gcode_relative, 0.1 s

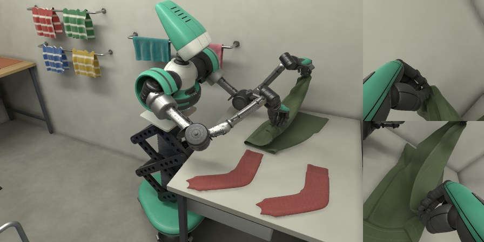R 529 74 319, 0 7 -100, 17 98 7, 0, tips 15 47 121, 20 58 126, 4 55 125, -13 51 122, -28 54 109. L 572 417 448, 13 48 -87, -22 -84 -50, 0, tips 18 -49 121, 21 -60 126, 4 -50 124, -13 -49 122, -28 -51 110. Base. Camera 809 -1055 976, -50 71 -50, 83 56 -4

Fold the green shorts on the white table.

M100 (base) -0.4 -0.3 0.0
